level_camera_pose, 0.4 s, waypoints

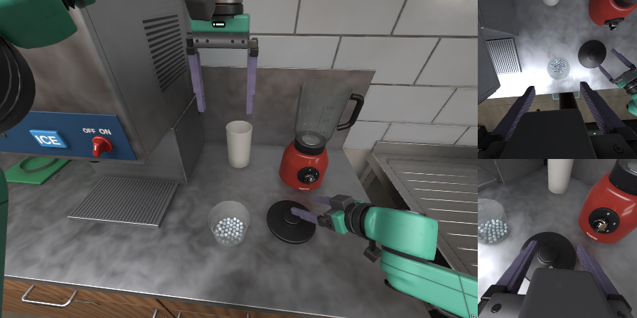R 187 433 315, -38 62 68, 87 0 49, 71. L -26 154 338, 0 100 0, 99 0 -10, 80. Camera 1440, 0 65 76, 100 0 0
R547608329462562568587500549071 L494538334500600500599500490080

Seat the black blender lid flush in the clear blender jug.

R543616327456553572585500553071
